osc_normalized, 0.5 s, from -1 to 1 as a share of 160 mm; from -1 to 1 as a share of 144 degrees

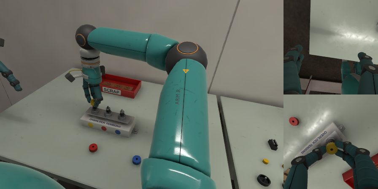R 512 25 106, 2 2 -100, 70 71 3, 17, tips 0 -17 145, 12 17 146, -12 17 146. L 430 318 180, 0 0 -100, 0 -100 0, 126, tips 0 75 145, 12 -74 147, -12 -74 147. Base. Camera 27 -204 482, 83 9 -55, 15 -99 6

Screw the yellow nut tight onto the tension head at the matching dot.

[-0.004, 0.020, -0.001, -0.001, 0.003, -0.444, 0.96, 0.000, 0.000, 0.000, 0.000, 0.000, 0.000, 0.000, 0.000, 0.000, 0.000, 0.000, 0.000, 0.000, 0.000, 0.000, -1.00, 0.000, 0.000, 0.000, 0.000, 0.000, 0.000, 0.000, 0.000, 0.000, 0.000, 0.000, 0.000]
